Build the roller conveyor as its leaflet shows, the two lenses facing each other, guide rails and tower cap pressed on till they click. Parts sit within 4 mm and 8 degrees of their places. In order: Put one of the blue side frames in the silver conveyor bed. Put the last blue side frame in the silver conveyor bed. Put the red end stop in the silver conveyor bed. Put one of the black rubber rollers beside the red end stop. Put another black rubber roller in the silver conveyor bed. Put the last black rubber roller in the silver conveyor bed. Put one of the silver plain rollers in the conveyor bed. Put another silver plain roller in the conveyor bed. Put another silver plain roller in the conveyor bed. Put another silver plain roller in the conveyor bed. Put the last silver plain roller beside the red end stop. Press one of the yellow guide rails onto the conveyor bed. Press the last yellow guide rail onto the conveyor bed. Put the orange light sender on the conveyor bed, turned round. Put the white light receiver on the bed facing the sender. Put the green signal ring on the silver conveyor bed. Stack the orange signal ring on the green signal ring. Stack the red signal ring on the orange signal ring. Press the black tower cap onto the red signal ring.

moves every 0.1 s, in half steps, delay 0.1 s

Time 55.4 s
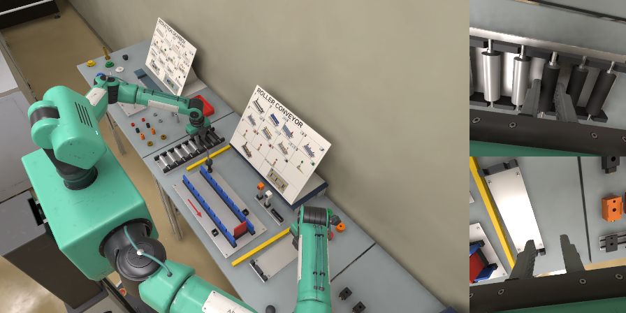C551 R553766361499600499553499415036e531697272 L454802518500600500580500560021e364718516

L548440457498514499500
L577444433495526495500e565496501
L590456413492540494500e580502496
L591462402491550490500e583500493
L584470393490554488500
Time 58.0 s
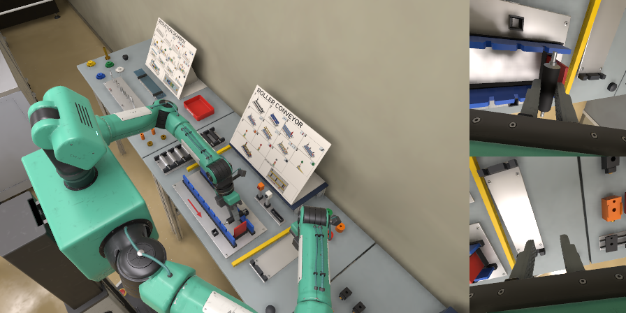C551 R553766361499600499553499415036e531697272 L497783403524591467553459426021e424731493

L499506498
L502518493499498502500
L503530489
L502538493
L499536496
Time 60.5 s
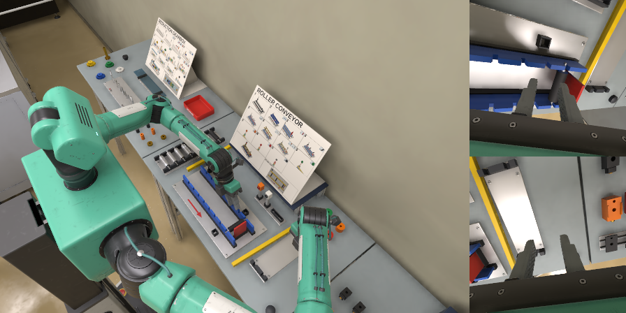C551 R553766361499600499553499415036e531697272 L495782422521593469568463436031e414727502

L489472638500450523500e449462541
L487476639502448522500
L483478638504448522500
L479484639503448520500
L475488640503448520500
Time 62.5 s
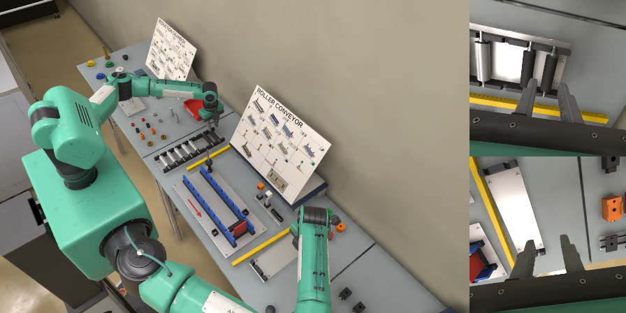C551 R553766361499600499553499415036e531697272 L469790530500600499579501561031e379715517

hold
L502510499
L504522499
L502538499500502500500
L500548500
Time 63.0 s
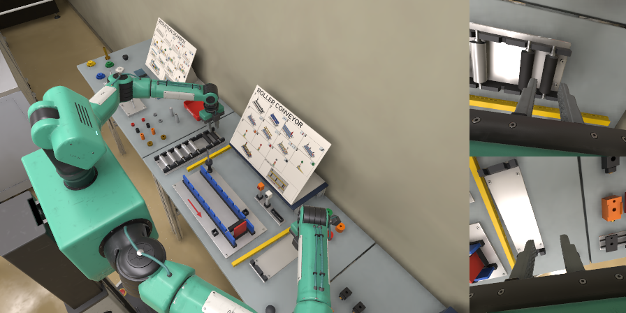C551 R553766361499600499553499415036e531697272 L470795530500600499579501561031e380717516

L499548498500502500500
L499538498
L498530499
L496522499
L498512499
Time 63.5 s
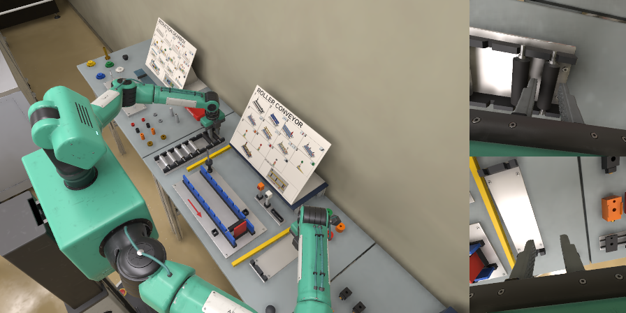C551 R553766361499600499553499415036e531697272 L470805530499600499580501560031e382721515

hold
hold
L498498501500500500469
hold
L499496498
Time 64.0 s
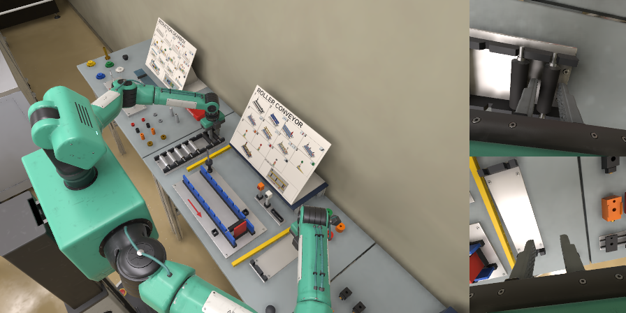C551 R553766361499600499553499415036e531697272 L470806530499600499580501560021e382722514

L499496498
hold
hold
L498484499
L497468497e497482505
L499446488499502498500
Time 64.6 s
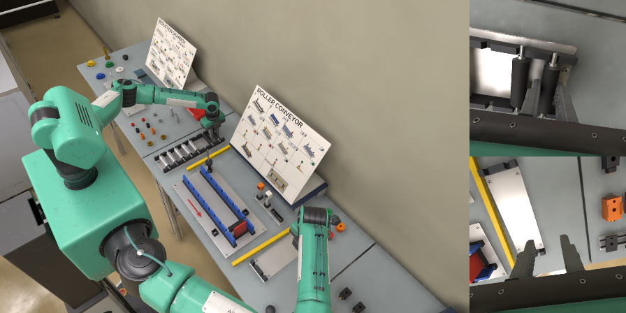C551 R553766361499600499553499415036e531697272 L470804530499600499580501560021e382722515

L501434473500508500500
L507432438498524501500
L519440403498540501500
L527454380500556500500e529484500
L533468372500566500500
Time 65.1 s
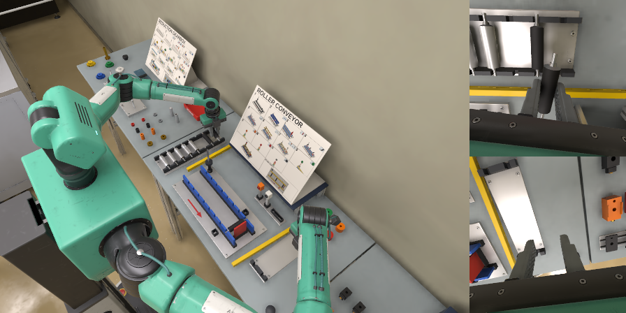C551 R552766361500600499553499415036e531697272 L473789515500600499591501542021e380716516

L536478369500570500500
L534486368500570500500
L529492367500570500500e566504484
L520496364500570500500
L510496364498570501500
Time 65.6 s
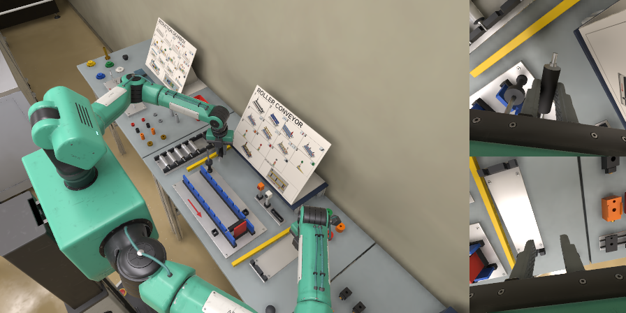C551 R553766361499600499553499415036e531697272 L482785481500600500598500481021e393715514

L497496364498570501500
L483496366500568500500e556506476
L472498369500566500500e552504477
L463500382499552498500e545506477
L459506399498536501500
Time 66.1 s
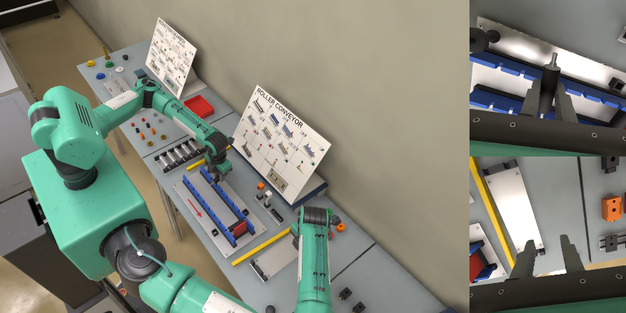C551 R553766361499600499553499415036e531697272 L479784446500600500569500428021e408717508

L468510432498518501500
L480514460498508501500
L489510484
L495504495
hold
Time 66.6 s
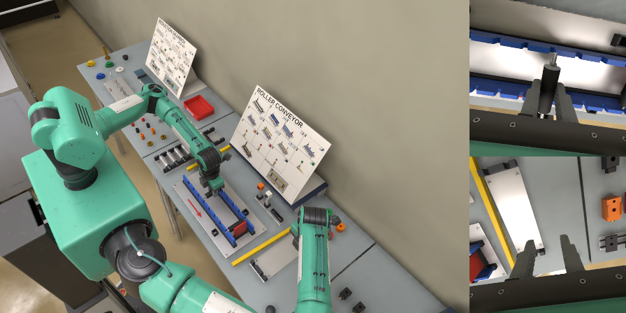C551 R553766361499600499553499415036e531697272 L474787433500600499560499420021e414720504

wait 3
L497498503
hold
hold
L498498501
hold
hold
L499510502
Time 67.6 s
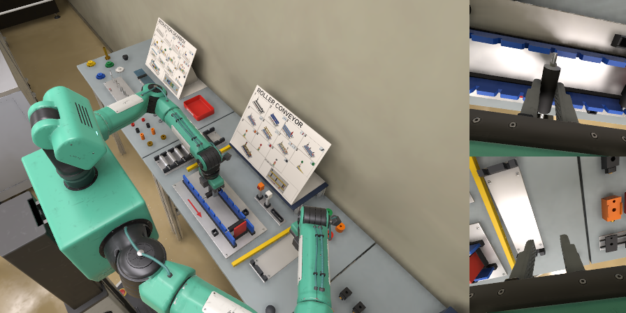C551 R553766361499600499553499415036e531697272 L474787434500600499560499420021e414721505

L499522502
L498528501
L498526499502500499500
L498524501
L498522501
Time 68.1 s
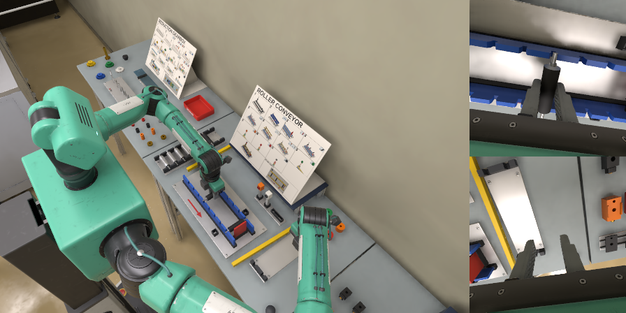C551 R553766361499600499553499415036e531697272 L474792434499600499560500420021e414723504

L496520501
L496518501
hold
hold
hold
